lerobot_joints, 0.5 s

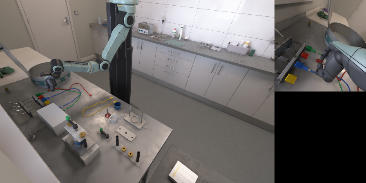R joints 72 30 79 -27 -91 80, 212 -648 74, 22 -13 -97, -87 -48 -13, 0, tips 23 43 127, 25 68 129, 8 54 76, -13 51 67. Torso joints 703. Base. Camera 1231 -344 745, -74 32 -59, 35 94 7
{"j1.pos": 71.7, "j2.pos": 29.6, "j3.pos": 79.4, "j4.pos": -26.7, "j5.pos": -91.2, "j6.pos": 79.6, "grip.pos": 0, "thumb_x.pos": 23.1, "thumb_y.pos": 42.6, "thumb_z.pos": 127.0, "index_x.pos": 24.7, "index_y.pos": 67.7, "index_z.pos": 129.1, "middle_x.pos": 8.0, "middle_y.pos": 53.6, "middle_z.pos": 75.7, "ring_x.pos": -13.5, "ring_y.pos": 51.4, "ring_z.pos": 66.9, "t1.pos": 703.1, "forward.pos": 0.0, "left.pos": 0.0, "turn_left.pos": 0.0}

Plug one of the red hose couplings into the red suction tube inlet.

{"j1.pos": 72.8, "j2.pos": 31.4, "j3.pos": 75.1, "j4.pos": -26.6, "j5.pos": -88.3, "j6.pos": 80.1, "grip.pos": 0, "thumb_x.pos": 28.0, "thumb_y.pos": 70.8, "thumb_z.pos": 109.5, "index_x.pos": 30.3, "index_y.pos": 42.7, "index_z.pos": 111.5, "middle_x.pos": 8.0, "middle_y.pos": 53.2, "middle_z.pos": 76.5, "ring_x.pos": -13.4, "ring_y.pos": 50.5, "ring_z.pos": 67.5, "t1.pos": 703.2, "forward.pos": -0.1, "left.pos": 0.0, "turn_left.pos": 0.0}
